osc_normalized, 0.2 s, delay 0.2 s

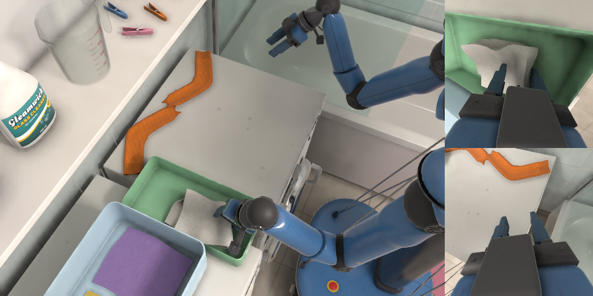R 574 -321 998, 62 31 -72, 44 -90 0, 47. L 503 274 899, 46 -14 -88, -88 8 -47, 50. Base. Camera 343 693 1995, 20 -49 -85, -93 -38 0

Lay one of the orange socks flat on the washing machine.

[0.000, 0.000, 0.000, 0.000, 0.000, 0.000, 0.01, -0.031, -0.003, 0.103, 0.016, -0.067, -0.001, -0.07, 0.000, 0.000, 0.000]
